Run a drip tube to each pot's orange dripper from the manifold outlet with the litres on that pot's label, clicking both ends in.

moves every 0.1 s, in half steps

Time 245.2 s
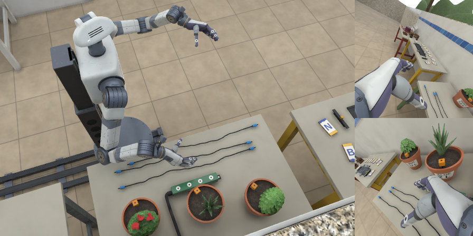C561 R509834386562550561558523422096t515488623i521606624m504606625r487607622l472604602e406863393 L535794525536542417408501460096t515512623i521394624m504394625r487393622l472396602e443830592

hold
Lm500502500
Li498500500m500519499r500511501l500502501
Li496500500m500544485r500542494l502524507
Li495500500m502554462r502563467l506554496
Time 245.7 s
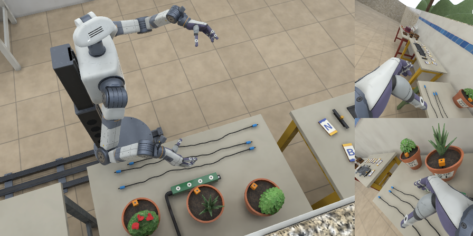C561 R509834386562550561558523422096t515488623i521606624m504606625r487607622l472604602e406863393 L535794525536542417408501460085t515512623i518395624m504430616r487425619l473412608e443830592

Lm502539457r503549448l507560468
Li498500500m502516470l505537455
Ll501510466
Lm500501494
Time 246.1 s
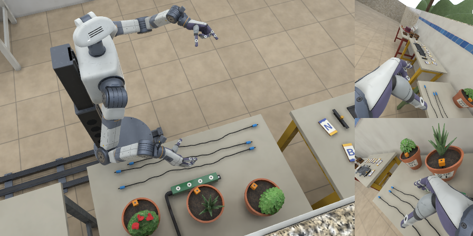C561 R509834386562550561558523422096t515488623i521606624m504606625r487607622l472604602e406863393 L535794525536542417408501460072t515512623i515395624m506456578r490460571l479462564e443830592

Lm500500496r500500498l500498495
Rm500498500 Lr500499496l501499497
Ri498500500m500481499r500489501l500498501
Ri496500500m500456485r500458494l502476507 Lr500500498l500500499
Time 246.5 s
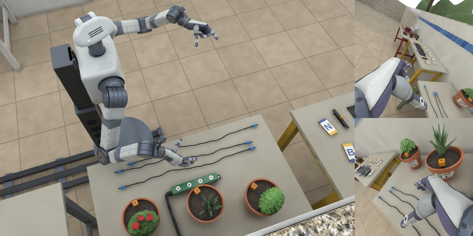C561 R509834386562550561558523422096t515488623i520606624m504593625r487598623l472602604e406863393 L535794525536542417408501460072t515512623i515394624m506456575r490460567l479461560e443830592

Ri495500500m502446462r502437467l506446496 Lr500500499
Rm502461457r503451448l507440468
Ri498500500m502484470l505463455
Rl501490466
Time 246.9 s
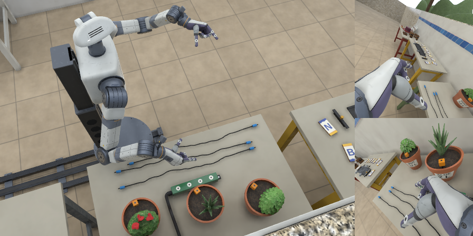C561 R509834386562550561558523422072t515488623i516605624m506544579r490539572l479537569e406863393 L535794525536542417408501460072t515512623i515394624m506456575r490460566l479461560e443830592

Rm500499494
Rm500500496r500500498l500502495
Rm500500497r500501496l501501497e509506507
Rr500501496e522516520
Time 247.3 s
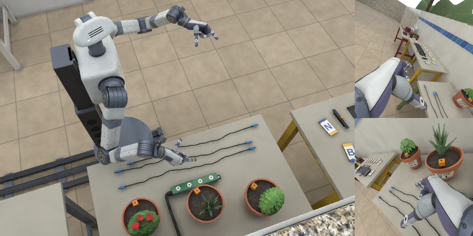C561 R508834386561550561558523422072t515488623i515606624m506544575r490540568l479539560e407863394 L535794525536542417408501460072t515512623i515394624m506456575r490460566l479461560e443830592

Rr500500498l500500499e533522529
Rr500500499e536520528
R502498497496498502500
R503496492492496504500
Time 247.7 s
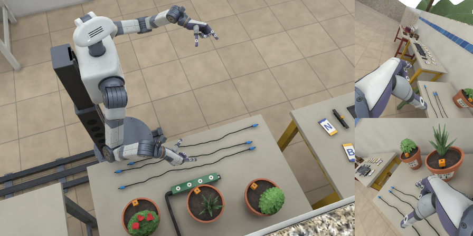C561 R509834386561551560559522422072t515488623i515606624m506544574r490540566l479539560e413866398 L535795525536542417408501460072t515512623i515394624m506456575r490460566l479461560e443830592

R508492483485492506500
R510490477479490507500
R516486470473486509500
R520484468469486511500
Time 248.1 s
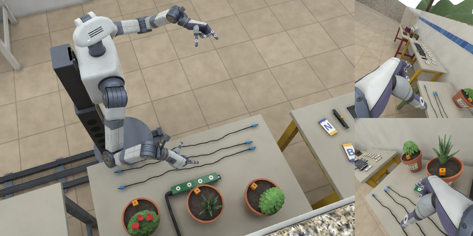C561 R511832381553564556564513424072t515488623i515606624m506544574r490540566l479539560e415862389 L535794525536542417408501460072t515512623i515394624m506456575r490460566l479461560e443830592

R526484470466484511500
R529488477464484513500
R530496491466484511500
R532502508466484511500
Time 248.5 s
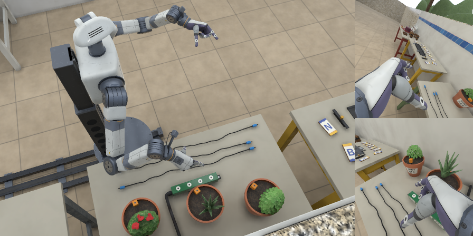C561 R516831377542579544571501430072t515488623i515606624m506544574r490540566l479539560e420853377 L535794525536542417408501460072t515512623i515394624m506456575r490460566l479461560e443830592

R531510529466484511500
R527514544466484511500
R521518557466484511500
R516520564466484511500
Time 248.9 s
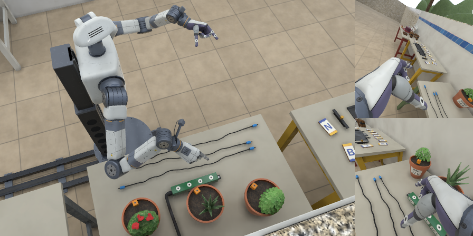C561 R521835385531591527579492439072t515488623i515606624m506544574r490540566l479539560e424847370 L535794525536542417408501460072t515512623i515394624m506456575r490460566l479461560e444830592

R512522568466484511500
R510522571467484512500
R509522573467484512500
R507522575467484512500
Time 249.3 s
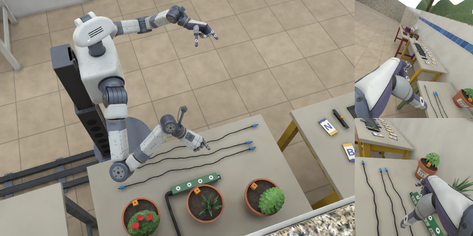C561 R522839399521597508586485451072t515488623i515606624m506544574r490540566l479539560e431838363 L535794525536542417408501460072t515512623i515394624m506456575r490460566l479461560e444830592

R506524576467484512500
R505524575467484512500e587432477
R503524571469484511500e592450499
R501524570469484511500e592482522
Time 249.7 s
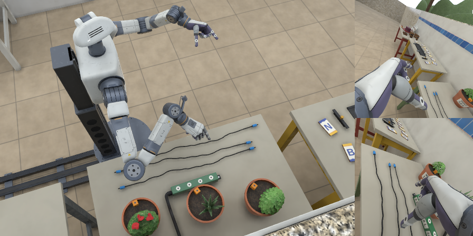C561 R523844412514598487592482464072t515488623i515606624m506544574r490540566l479539560e448825359 L535794525536542417408501460072t515512623i515394624m506456575r490460566l479461560e444830592

R500524568469484511500e589516545
R500522568467484512500e585538560
R499518560473484512500e571534559
R500512546480488510500e553514542
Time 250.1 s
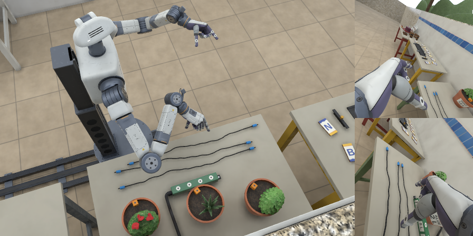C561 R523847423509595470596483476072t515488623i515606624m506544574r490540566l479539560e465830369 L535795525536542417408501460072t515512623i515394624m506456575r490460566l479461560e444830592

R501510541485490506500e554474522
R499508537485490506500e563432507
R498510532485492506500e569408503
R497510526484492508500e565404508
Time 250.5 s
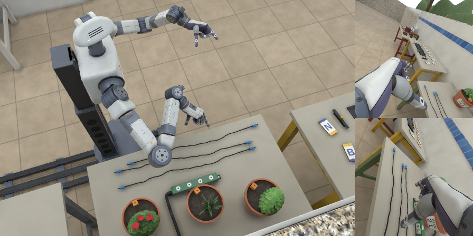C561 R522849431508591459598485485072t515488623i515606624m506544574r490540566l479539560e477820373 L535795525536542417408501460072t515512623i515394624m506456575r490460566l479461560e443830592

R497510526484492508500e562412521
R496508528484492508500e561418533
R495510532481490508500e564418548
R495512539474488510500e572414570
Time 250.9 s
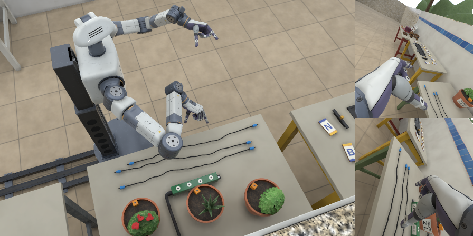C561 R521851436506585448599488493072t515488623i515606624m506544574r490540566l479539560e489803379 L535794525536542417408501460072t515512623i515394624m506456575r490460566l479461560e443830592

R495512545469486511500e575414589
R494510546466484511500e569422603
R494508543467484512500e553434601
R493508538471486511500e541450591
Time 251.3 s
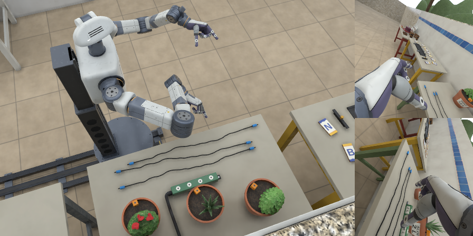C561 R520852444507572431600496505072t515488623i515606624m506544574r490540566l479539560e502788398 L535795525536542417408501460072t515512623i515394624m506456575r490460566l479461560e443830592

R492506529478490508500e527468572
R494504521483492505500e518476552
R496502512489496504500e510486533
hold
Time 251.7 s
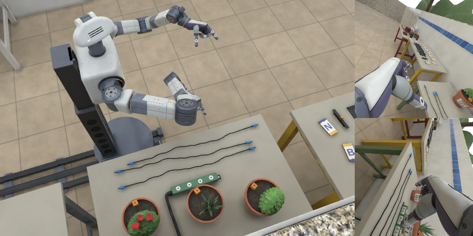C561 R519853447508564424599500510072t515488623i515606624m506544574r490540566l479539560e507783410 L535794525536542417408501460072t515512623i515394624m506456575r490460566l479461560e444830592

hold
hold
hold
L500498497496502502500
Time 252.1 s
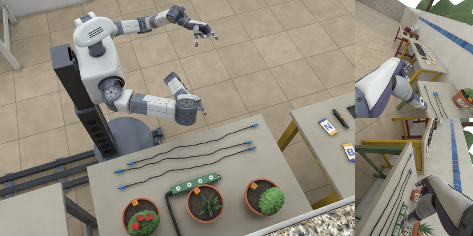C561 R519853447508564424599500510072t515488623i515606624m506544574r490540566l479539560e507783410 L535794525536542417408501460072t515512623i515394624m506456575r490460566l479461560e444830592

L498496493489504501500e495500503
L494492488479506504500e492500507
L492488484468508505500e489500511
L489480481458510508500e489500511
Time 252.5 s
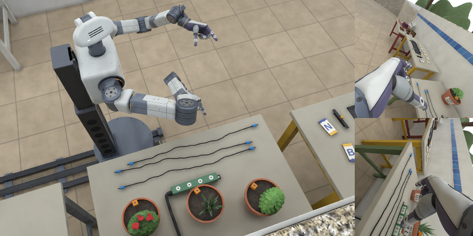C561 R519853447508564424599500510072t515488623i515606624m506544574r490540566l479539560e507782410 L534792523532531411407494464072t515512623i515394624m506456575r490460566l479461560e442830593

L488474483447510512500e486500514
L487468487438512517500e482500516
L488462496428512520500e481500518
L491454508417512524500e477498520
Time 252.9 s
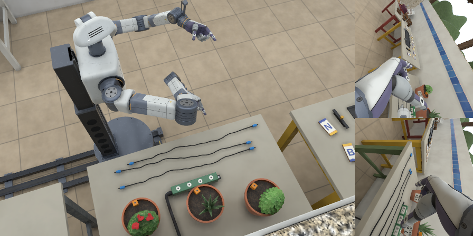C561 R519853447508564424599500510072t515488623i515606624m506544574r490540566l479539560e507782410 L531785520524495403406473479072t515512623i515394624m506456575r490460566l479461560e439830596

L496452525409512528500e475500521
L503450545403510533500e473498522
L511454567396508538500e471498523
L521462593388504542500e469496524
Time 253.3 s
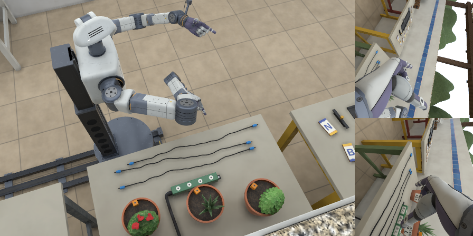C561 R519853447508564424599500510072t515488623i515606624m506544574r490540566l479539560e507782410 L531773528525440424415449512072t515512623i515394624m506456575r490460566l479461560e434829601

L531478616383500542500e469498524
L538498637378496544500
L543524656376492545500
L540550669376486545500
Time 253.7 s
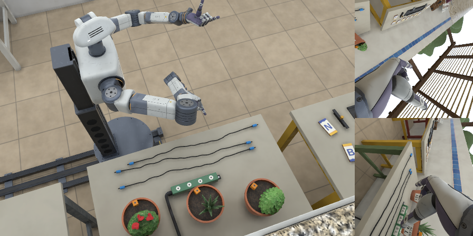C561 R519853447508564424599500510072t515488623i515606624m506544574r490540566l479539560e507783410 L541772562552415499431457558072t515512623i515394624m506456575r490460566l479461560e428828606

L535580675377480543500
L522606675378474539500e466498517
L507630669383468535500e468498515
L489644657389460535500e468492518
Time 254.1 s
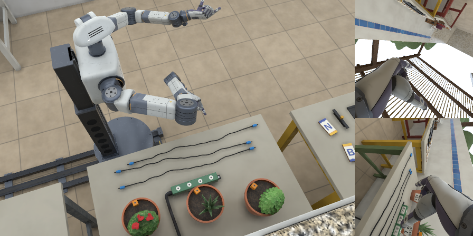C561 R519853447508564424599500510072t515488623i515606624m506544574r490540566l479539560e507782410 L545792595564452560428488568072t515512623i515394624m506456575r490460566l479461560e421827610

L468652640396456532500e471490518
L450656621404452528500e472490516
L438650601416448526500e473490515
L428638581427448524500e479492511
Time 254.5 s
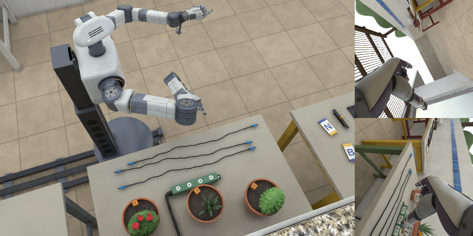C561 R519853447508564424599500510072t515488623i515606624m506544574r490540566l479539560e507782410 L533828623538521590408511537072t515512623i515394624m506456575r490460566l479461560e415825613

L424624565434450522500e481490511
L423608549444452519500e481490511
L427586534455458518500e485492509
L436568523465464516500e488494506
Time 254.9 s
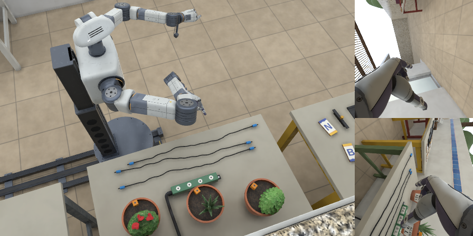C561 R519853447508564424599500510072t515488623i515606624m506544574r490540566l479539560e507783410 L517850632506556583400506503072t515512623i515394624m506456575r490460566l479461560e411824615

L449552516474472513500e489496504
L463536512483480509500e495496503
L478520505491488505500e496498502
hold
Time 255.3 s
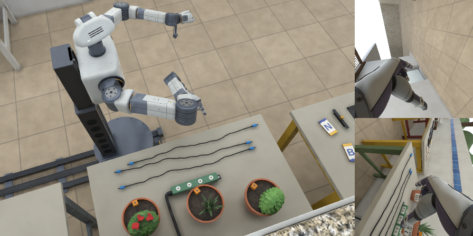C561 R519853447508564424599500510072t515488623i515606624m506544574r490540566l479539560e507783410 L509857634492564576401500490072t515512623i515394624m506456575r490460566l479461560e409823616

hold
L501500498
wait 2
B500500498
B501500493
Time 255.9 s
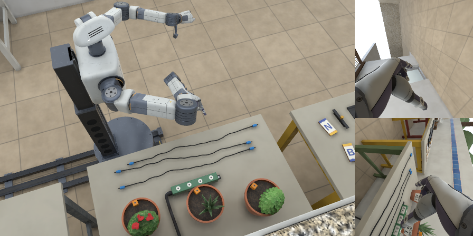C561 R519853447508564424600500510072t515488623i515606624m506544574r490540566l479539560e507782410 L509857634492564576401500490072t515512623i515394624m506456575r490460566l479461560e409823616

B502500485
B503500477
B504500469
B505500461
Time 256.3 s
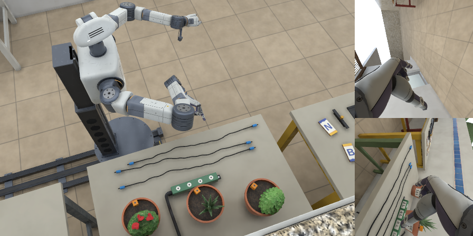C561 R518853438502564423600500502072t515488623i515606624m506544574r490540566l479539560e503782403 L522857625498564577400500497072t515512623i515394624m506456575r490460566l479461560e419823615

B506501453
B507501446
B508501440
B509501435
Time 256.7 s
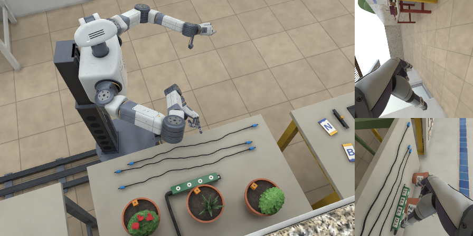C561 R512853420490564424599500487072t515488623i515606624m506544574r490540566l479539560e493782388 L546857603510564576401500513072t515512623i515394624m506456575r490460566l479461560e441823610

B509502430
B510503425
B511504420
B512505417
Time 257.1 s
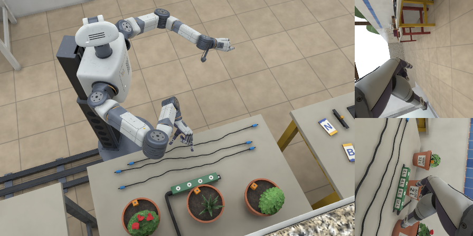C561 R500853397473564428594500465072t515488623i515606624m506544574r490540566l479539560e475782371 L573857569526564572406500535072t515512623i515394624m506456575r490460566l479461560e471823599

B512505414
B511506414
B511507413
B511508413
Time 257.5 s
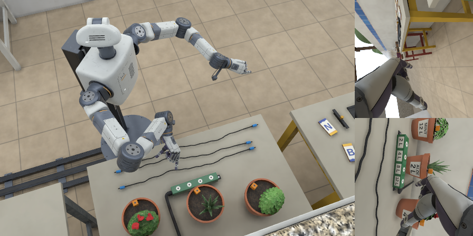C561 R480853376456564437582500443072t515488623i515606624m506544574r490540566l479539560e450782358 L594857525543564563418500557072t515512623i515394624m506456575r490460566l479461560e502823579

B510509412
B509509415
B509508417
B508509420
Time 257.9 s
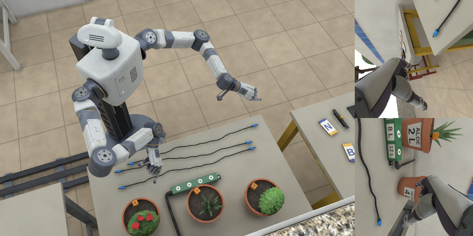C561 R457853363442564450566500425072t515488623i515606624m506544574r490540566l479539560e422782352 L603857479558564551434500575072t515512623i515394624m506456575r490460566l479461560e528823553

B506509424
B505508428
B505508433
B504507439
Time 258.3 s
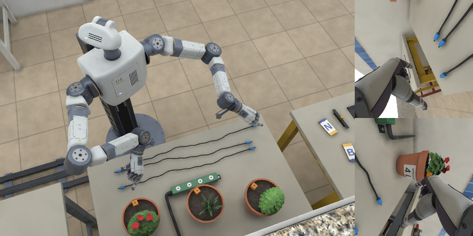C561 R434853357433564462549500413072t515488623i515606624m506544574r490540566l479539560e397782353 L601857441567564538451500587072t515512623i515394624m506456575r490460566l479461560e543823528

B503507446
B502506453
B502505459
B501503467
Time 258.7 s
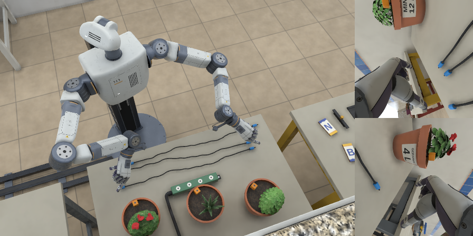C561 R419853357429564472537500407072t515488623i515606624m506544574r490540566l479539560e381782358 L596857418571564529463500593072t515512623i515394624m506456575r490460566l479461560e550823510

B500503475
B500502483
B501501491
hold
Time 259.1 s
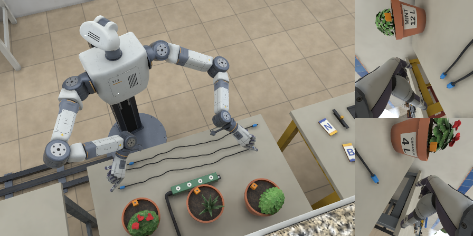C561 R414853357428564475533500406072t515488623i515606624m506544574r490540566l479539560e375782360 L593857410572564525467500594072t515512623i515394624m506456575r490460566l479461560e552823503

hold
hold
hold
hold
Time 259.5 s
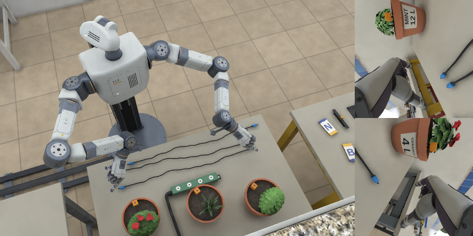C561 R414853357428564475533500406072t515488623i515606624m506544574r490540566l479539560e375782360 L593857410572564525467500594072t515512623i515394624m506456575r490460566l479461560e552823503

hold
R507506501t500506502i500494502 L501506498t500494502i500506502
R517512501t500512502i500489502e530494501 L500512497t500488502i500511502
R533526503t500511501i500488501e553496501 L500526497t500489501i500512501
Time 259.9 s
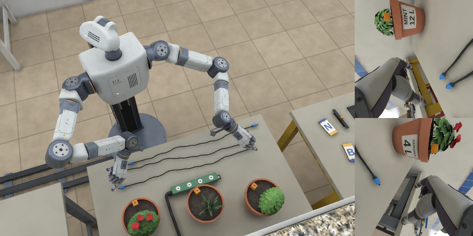C561 R416854357428564475533500406059t515497625i515596626m506544574r490540566l479539560e377782360 L593858410572564525467500594059t515503625i515404626m506456575r490460566l479461560e552823503

R546536503t500511500i500489500e563506501 L501538496t500489500i500511500
R556552503t500509499i500490499 L501548496t500491499i500510499
R556562503500502500500t500510500i500489500 L499552494t500490500i500511500
R549564503t500511500i500488500 L499550494t500489500i500512500
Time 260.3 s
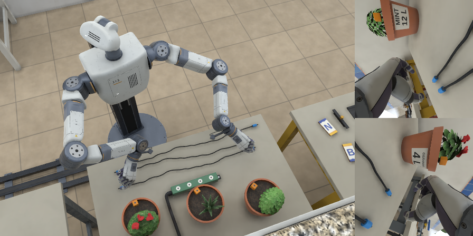C561 R427865358427564475532500405040t515509625i515582625m506544574r490540566l479539560e390787361 L593868409572564526467500594040t515491625i515418625m506456575r490460566l479461560e550827502

R538558504t500511500i500488500 L500544497500502500500t500489500i500512500
R523546503t500510500i500489500 L501530498t500490500i500511500
R512530501t500509500i500495500 L500520500t500491500i500505500
R506514499t500498500 Lt500502500
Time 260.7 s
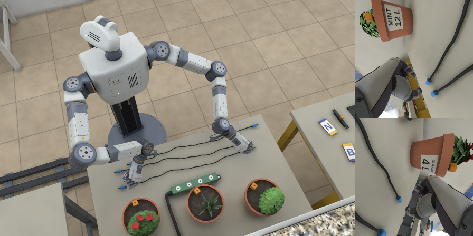C561 R431873358427564475532500405022t515521625i516571626m506544574r490540566l479539560e397795362 L593873409572564525467500595022t515479625i516429626m506456575r490460566l479461560e549829501

Rt500505499i500492499m500500499r500500499l500500499 L497504500t500495499i500508499m500500499r500500499l500500499
R500502500t500504500i500498500m501500500r499500500l501500500 L500500500t500496500i500502500m500500499r499500500l501500500
Rt500509499i500493499m500500499r500500499l500500499 Lt500491499i500507499r500500499l500500499
Rt500502500i500502500m500500501r500500501l500500501 Lt500498500i500498500m500500501r500500501l500500501
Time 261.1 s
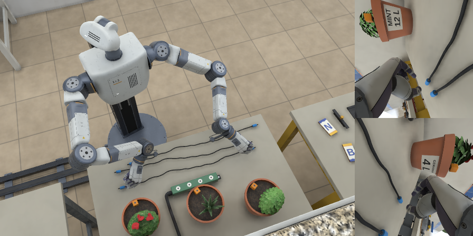C561 R431874358427564475532500405014t515526624i516566625m506544573r490540566l479539559e397795362 L593874409572564525468500595014t515474624i516434625m506456574r490460566l479461559e549830501

hold
L500500500
R496504499 L503506502i499499500
R492510497500502500500i499501500r500500499l500500499e500500500 L508512503r500500499l500500499
